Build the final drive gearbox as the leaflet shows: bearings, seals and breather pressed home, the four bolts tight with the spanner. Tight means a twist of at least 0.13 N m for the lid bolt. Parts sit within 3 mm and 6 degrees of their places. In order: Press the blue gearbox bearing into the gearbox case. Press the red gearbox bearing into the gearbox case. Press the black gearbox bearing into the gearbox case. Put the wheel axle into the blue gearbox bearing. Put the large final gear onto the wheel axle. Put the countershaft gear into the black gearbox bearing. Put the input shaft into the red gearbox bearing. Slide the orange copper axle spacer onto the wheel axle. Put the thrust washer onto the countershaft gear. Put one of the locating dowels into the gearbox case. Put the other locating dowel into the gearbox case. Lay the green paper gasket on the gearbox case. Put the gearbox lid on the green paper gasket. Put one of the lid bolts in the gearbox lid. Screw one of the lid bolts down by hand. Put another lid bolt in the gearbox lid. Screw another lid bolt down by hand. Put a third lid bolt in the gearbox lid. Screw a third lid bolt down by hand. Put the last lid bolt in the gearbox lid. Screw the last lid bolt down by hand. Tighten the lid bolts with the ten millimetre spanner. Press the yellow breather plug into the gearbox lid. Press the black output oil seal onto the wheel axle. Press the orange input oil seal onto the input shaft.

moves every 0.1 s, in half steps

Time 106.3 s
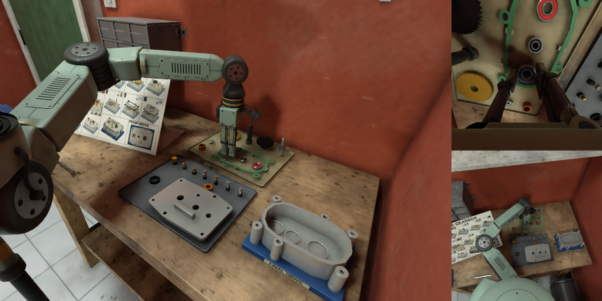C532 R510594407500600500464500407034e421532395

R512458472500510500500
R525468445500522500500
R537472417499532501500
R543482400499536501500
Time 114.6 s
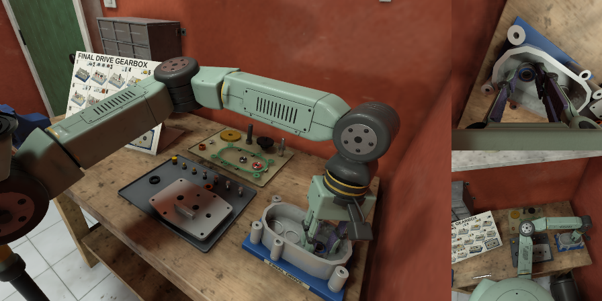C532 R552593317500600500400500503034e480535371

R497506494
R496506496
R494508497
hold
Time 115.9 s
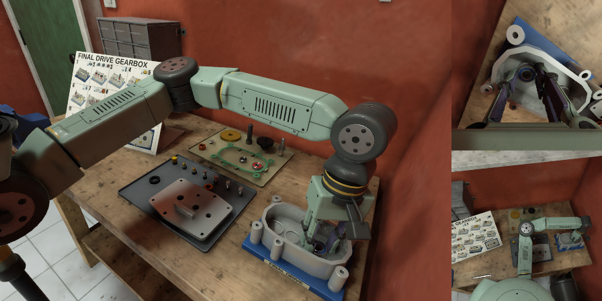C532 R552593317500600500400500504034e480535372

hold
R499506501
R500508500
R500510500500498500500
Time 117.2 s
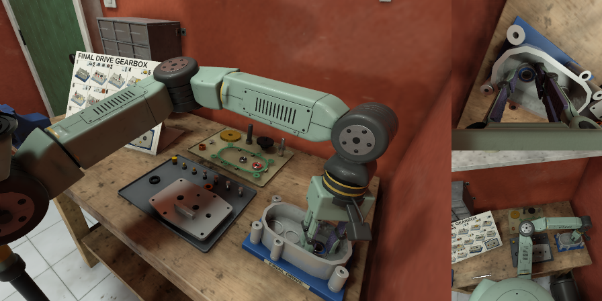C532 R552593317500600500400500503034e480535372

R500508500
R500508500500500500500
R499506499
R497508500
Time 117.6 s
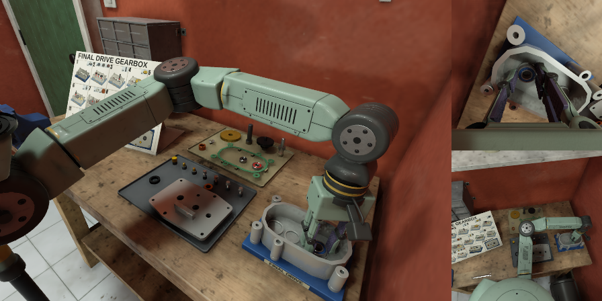C532 R552593317500600500400500503034e480535371

R499508501
R499508504
R500506503
R500508503
hold
R503508503
R504508501
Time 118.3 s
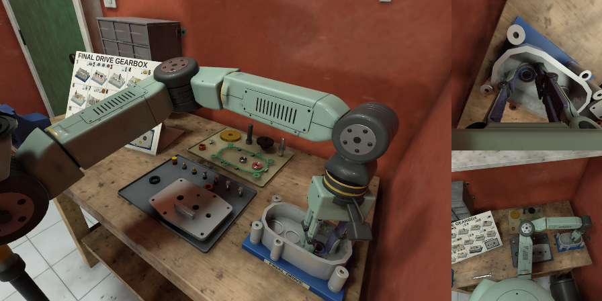C532 R552593317500600500400500503034e480535371

R503508500
R500508500
R500508497
hold
R497506497
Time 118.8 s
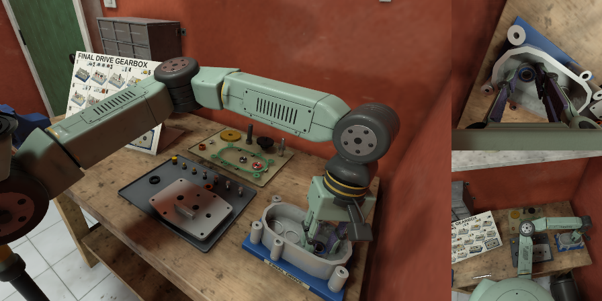C532 R552593317500600500400500503034e480535371

R496506496
R494508497
hold
R493506498
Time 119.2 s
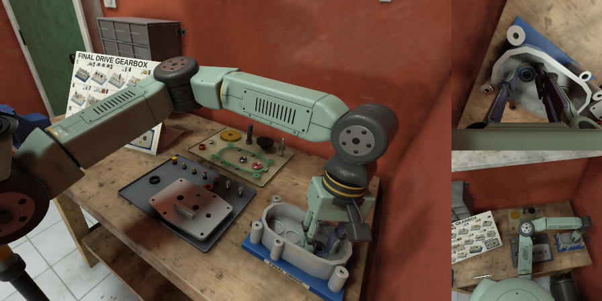C532 R552593317501600500400501503034e480535372

R492508500
R493508501
R493508501
R494506503
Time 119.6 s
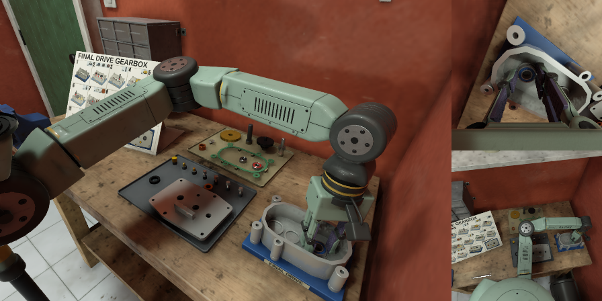C532 R552593317501600500400501503034e479535372

R497508503
R500508503500498503500
R503508503
R504508501500496500500
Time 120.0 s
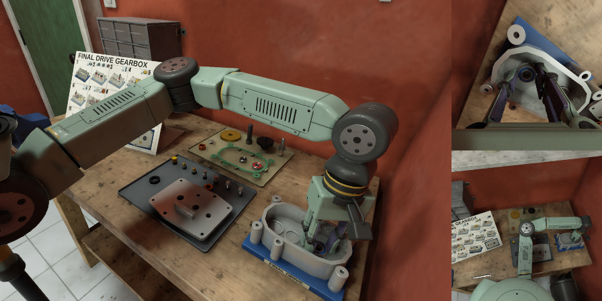C532 R552593317500600500400500502034e480535371

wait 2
R503506500500500500500
R503506503
R506508503
hold
R508508503
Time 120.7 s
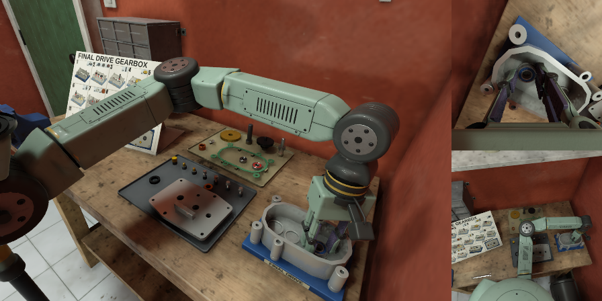C532 R552593317500600500400500501034e480535371

R510508502
R511508503
R507508502
R504508501500500500500
R503502500
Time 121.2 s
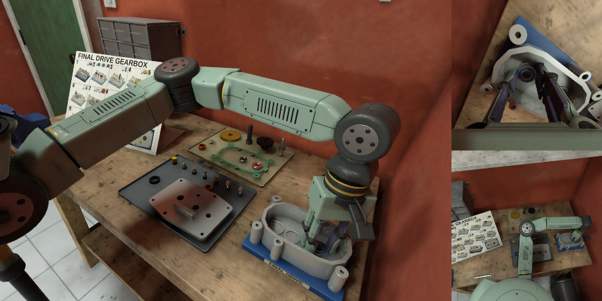C532 R552593317499600500400499501034e480535371

hold
hold
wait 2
R503500500
R503496500
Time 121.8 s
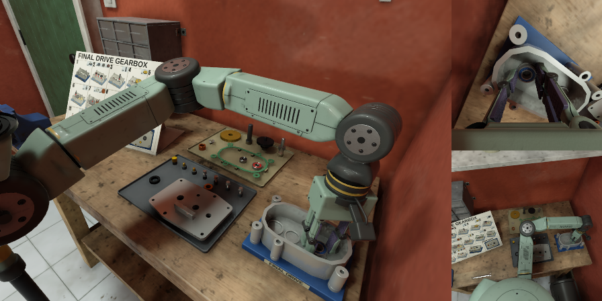C532 R552593317498600500400498501034e481535371

R503492500
R503490500
R503490500
R500492500
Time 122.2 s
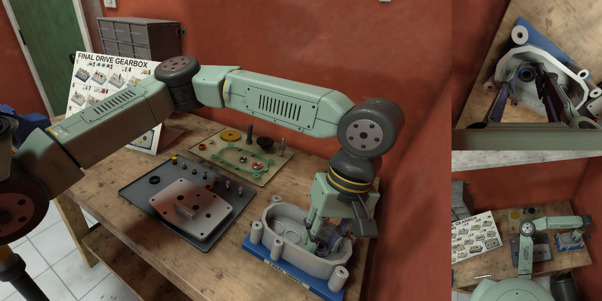C532 R553591317499600500400499501034e480534371

hold
R500498500
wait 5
R497502500
R494506500501500499500
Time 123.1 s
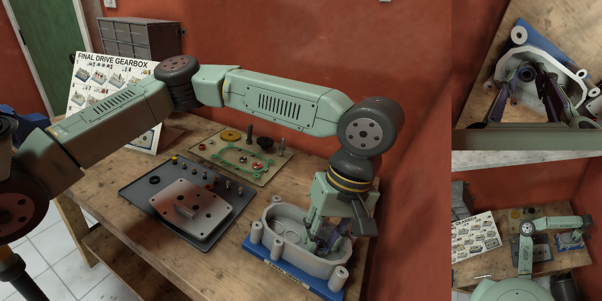C532 R552591317499600500400499501034e480534371

hold
hold
hold
R501500499
hold
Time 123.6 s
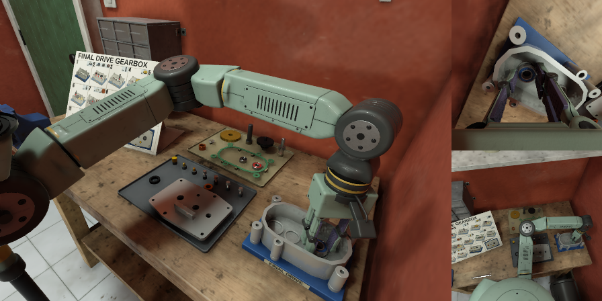C532 R552592317500600500400500501034e480534371

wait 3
R500502500
R500504500
R500508500
R500510500
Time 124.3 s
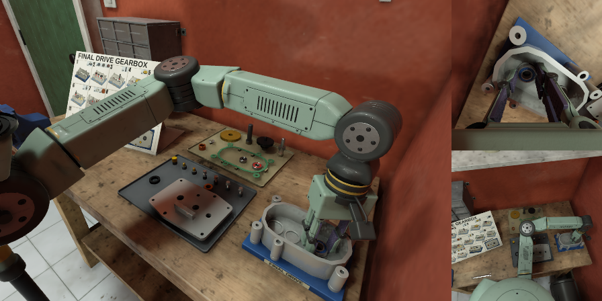C532 R552593317499600500400499501034e480535371

R500512500
hold
R499510499
hold
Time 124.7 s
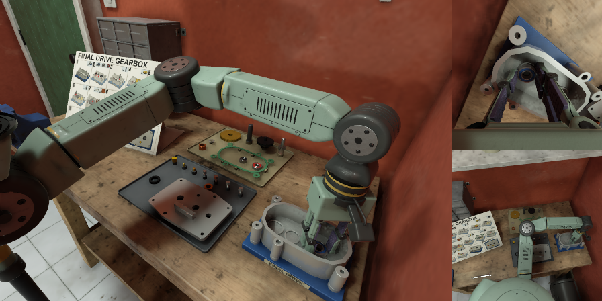C532 R552593317500600500400500501034e480535371

R500500500
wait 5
R500502500
R500506500
R500508500
hold
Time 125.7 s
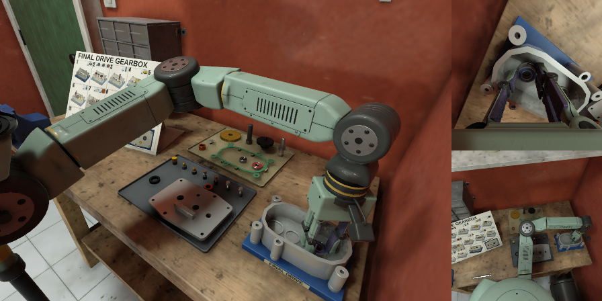C532 R552593317500600500400500501034e480535371

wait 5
R501508501
R503508500
R501508499
R500508497
R499508499
hold
R497506500
R499506501
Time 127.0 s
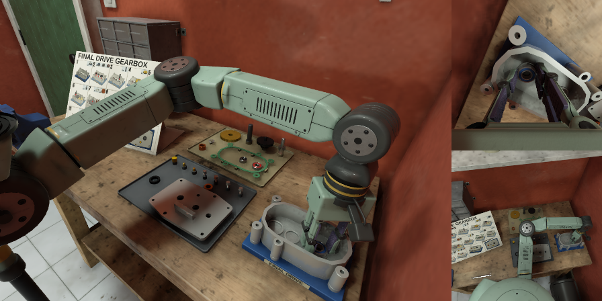C532 R552593317500600500400500501034e480535371

hold
R499508501
R500508503
R501508504
R503508503
hold
hold
R501506501
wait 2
R499508501
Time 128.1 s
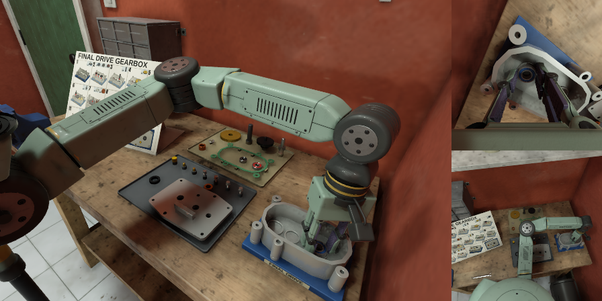C532 R552593317500600500400500501034e480535371

R500508500
R503506500
R503508497
R501508496
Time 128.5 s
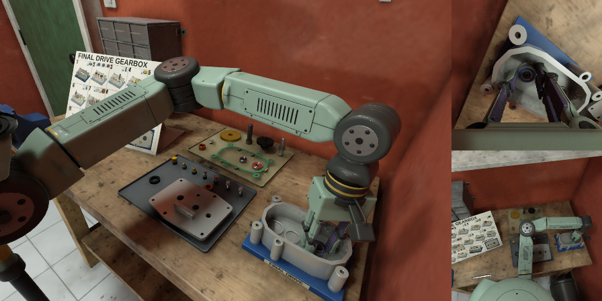C532 R552593317500600501400500501034e480535371

R500506494
hold
R499508493
R497508494
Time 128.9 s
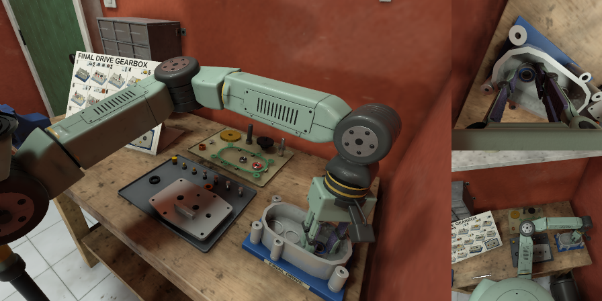C532 R552593317500600501400500501034e480535371

R496506493
hold
R494508494
R493506496
hold
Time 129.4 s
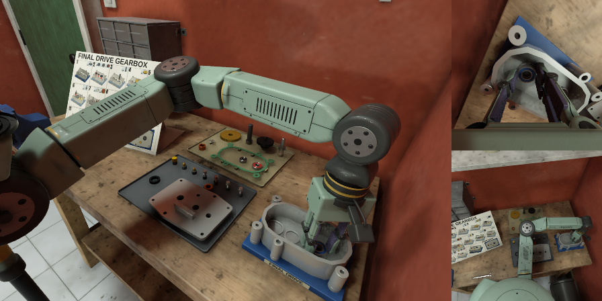C532 R552593317500600501400500501034e480535371

R493508496
R496508499499500501500
R497506500
R499508501499498501500
R501508501
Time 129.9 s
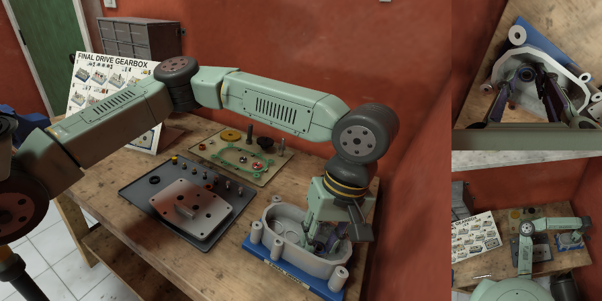C532 R552593317500600500400500500034e480535371

R503506503
R503508503500498500500
R503508503
hold
R503506503
R504508504
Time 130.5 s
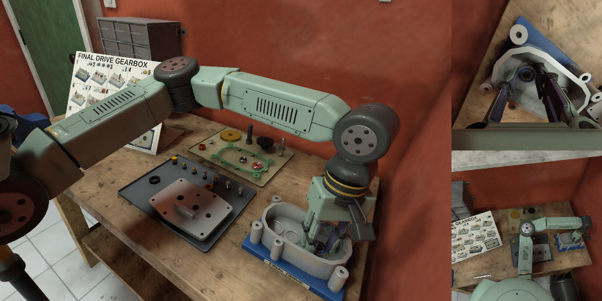C532 R552593317500600500400500499034e480535371

R506508506
R507506504
R508508506
R511508506
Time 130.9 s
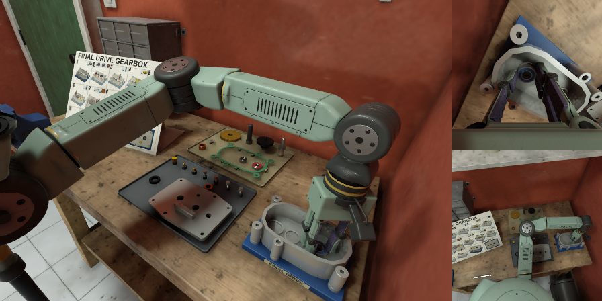C532 R552593317499600500400499499034e480535371

R510508504
R506508503500500500500
R503502500
hold
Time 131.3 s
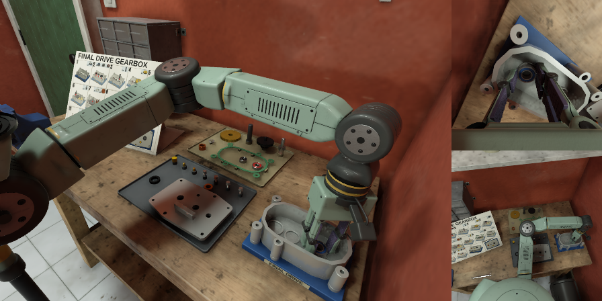C532 R552593317499600500400499499034e480535371

hold
hold
hold
R500500500500500500500
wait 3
R500502500500500500515
R500502500500500500506
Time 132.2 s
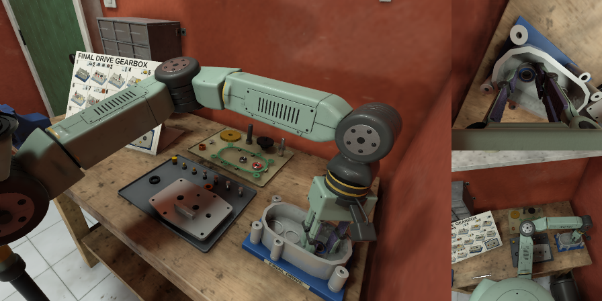C532 R552593317499600500400499499034e480535371

hold
hold
R500500500500500500485
R501498501
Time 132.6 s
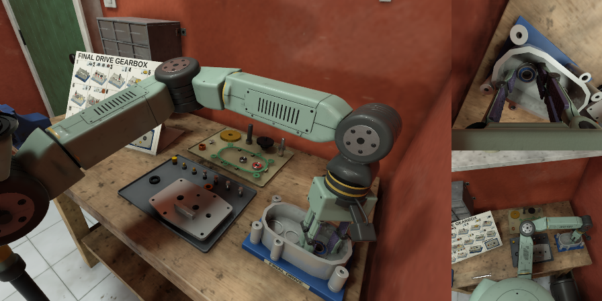C532 R552593317499600500400499499037e480535371

R501496501
hold
R503496500
hold
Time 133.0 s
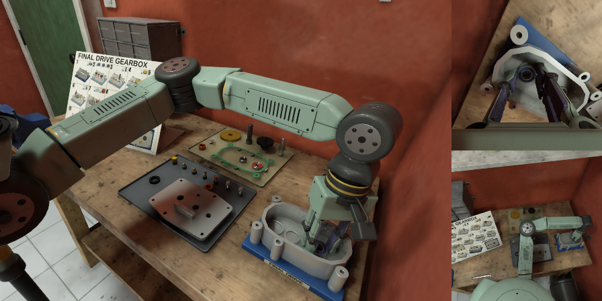C532 R552593317498600500400498499034e481535371

hold
R501498501
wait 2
R501502501
R501506501
R501508501
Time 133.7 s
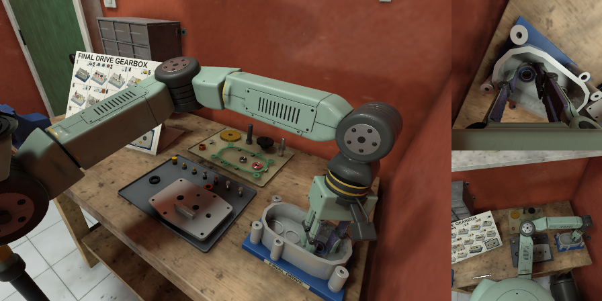C532 R552593317499600500400499499034e481535371

R503508500
R503510500
hold
R501502501
hold
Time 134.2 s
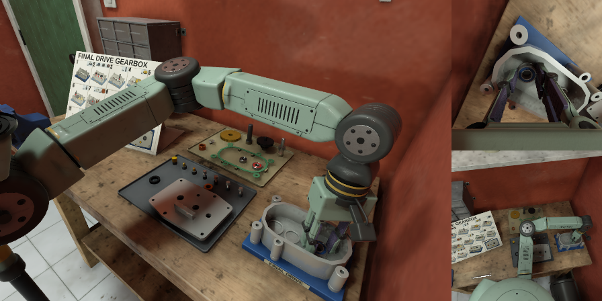C532 R552593317499600500400499499034e480535371

hold
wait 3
R501502499500500500515
R501502499500500500506
R500500500500500500490
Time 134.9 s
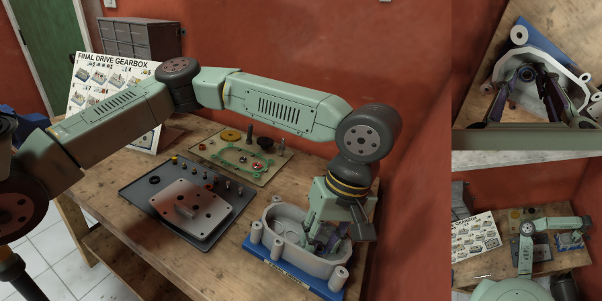C532 R552593317499600500400499499039e481535371

R500496500500500500486
R500492500
hold
R500496500
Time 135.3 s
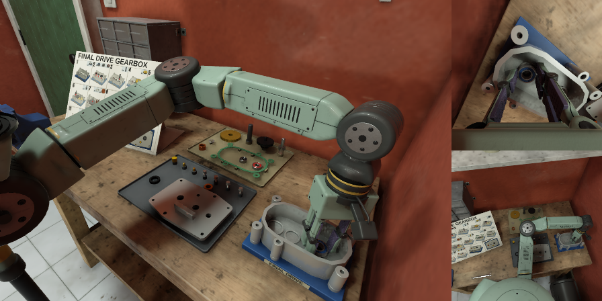C532 R552592317499600500400499499034e481535371

hold
hold
R500500500
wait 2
R500504500
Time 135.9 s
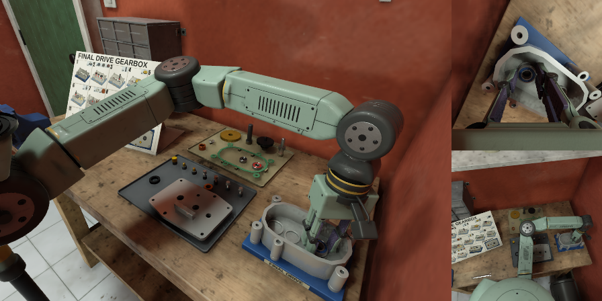C532 R552592317499600500400499499034e480534371

R500506500
R500508500
R500510500
hold
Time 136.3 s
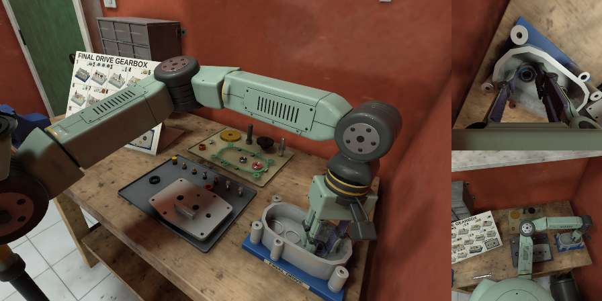C532 R552593317500600500400500499034e480535371

R500510500
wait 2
R500506500
R500502500
R500500500
hold
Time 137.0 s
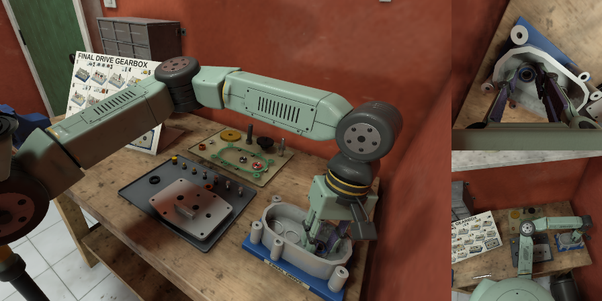C532 R552593317499600500400499499034e480535371

R500504500
R500506500
R500508500
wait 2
R500502500
R500496500
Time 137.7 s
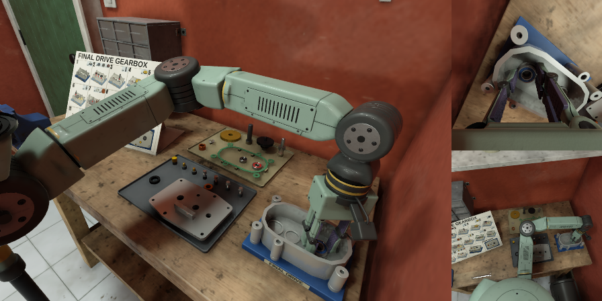C532 R552593317499600500400499499034e480535371

hold
hold
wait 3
R499498501
hold
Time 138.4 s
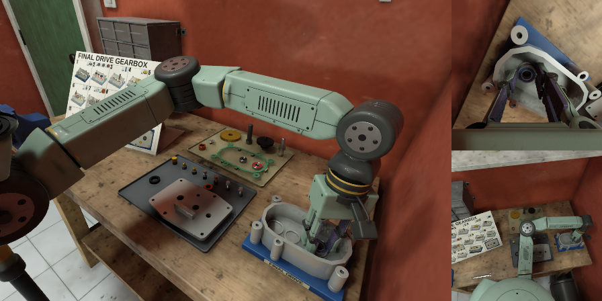C532 R552592317499600500400499499034e480534371

hold
hold
R500502500
R500504500
R499506499
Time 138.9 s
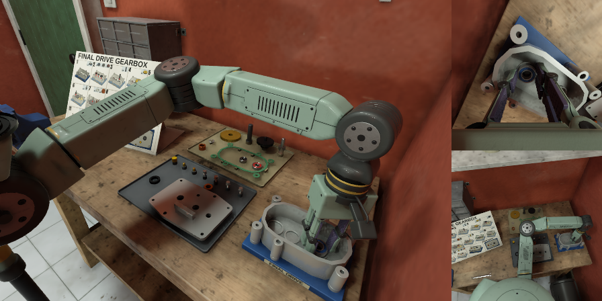C532 R552593317499600500400499499034e480534371

R499506499
R500506500
hold
R500500500
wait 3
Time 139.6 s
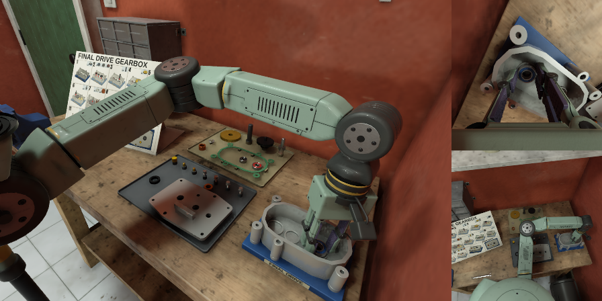C532 R552593317499600500400499499034e480535371

hold
hold
R500502500
R500504500
R500506500
R500508500
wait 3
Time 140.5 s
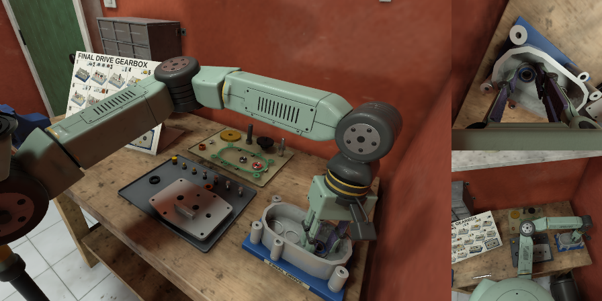C532 R552593317499600500400499499034e480535371

R501508501
hold
R501508499
R499508499
R500506500
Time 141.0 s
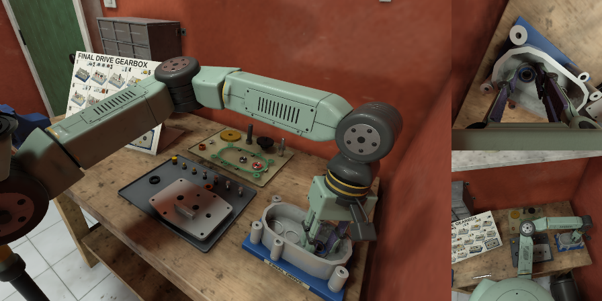C532 R552593317499600500400499499034e481535371

R501508501
hold
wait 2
R500506503
R499506501
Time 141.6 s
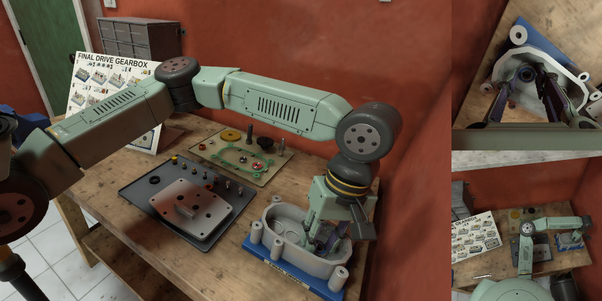C532 R552593317499600500400499499034e480535371

R499508501
R499508504
R500508506
R501508504
hold
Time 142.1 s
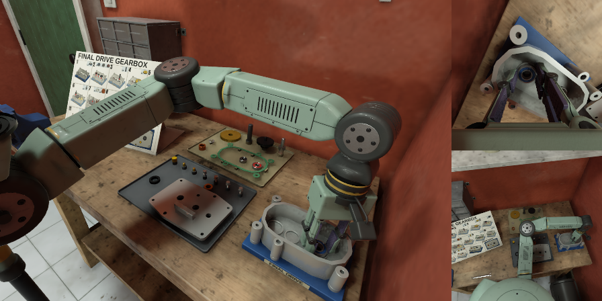C532 R552593317499600500400499499034e480535371

hold
R501508501
hold
R500508503
R499508501
hold
R497508503
R499508504
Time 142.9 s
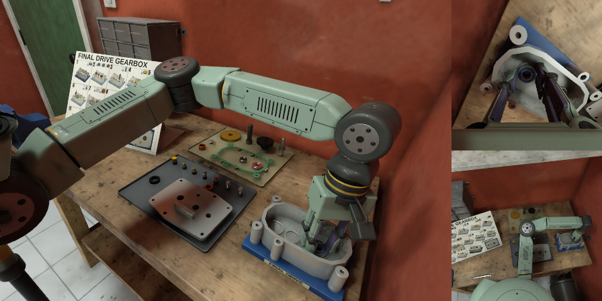C532 R552593317499600500400499499034e480535371

hold
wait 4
R497508503500504500500
R499508504
R500508503501500501500
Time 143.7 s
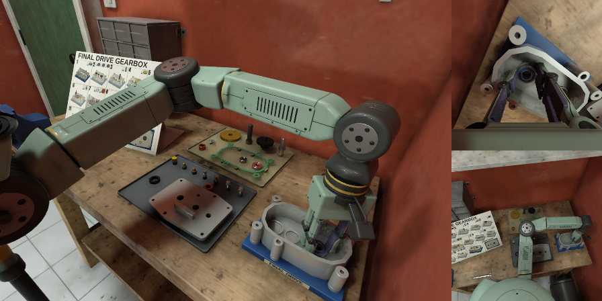C532 R552593317499600499400499501034e480535371

R499508504501494501500
R497508503
hold
R500506503500504500500
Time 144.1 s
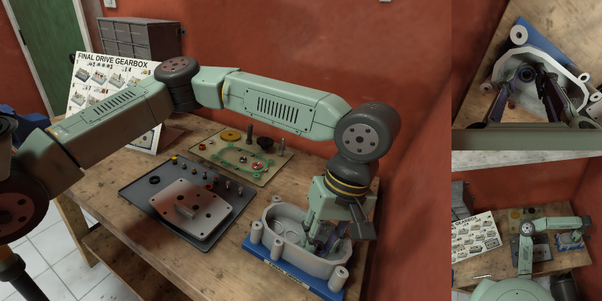C532 R552593317499600500400499498034e480535371

hold
R500508503501504501500
R500508503501502501500
R501508501
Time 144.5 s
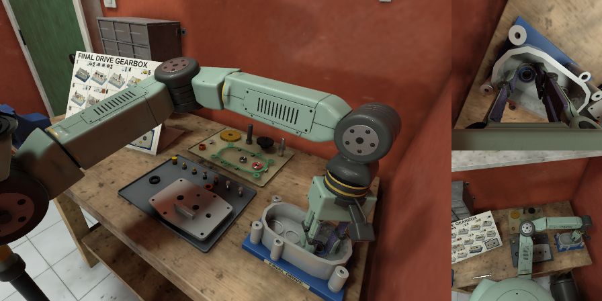C532 R552593317499600500400499501034e480535371

R501508501500500500500
R501510501
hold
R501508501500498500500
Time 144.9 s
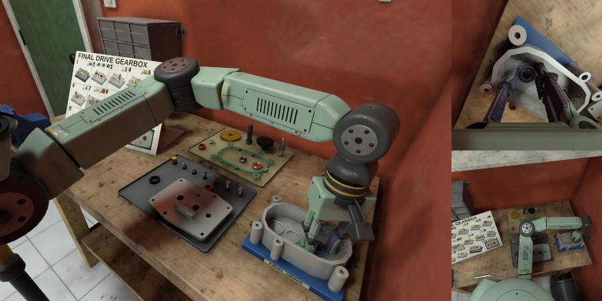C532 R552593317500600500400500501034e480535371

hold
R499508501
R501508501
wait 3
R501508499
R499508499
R499508501
hold
hold
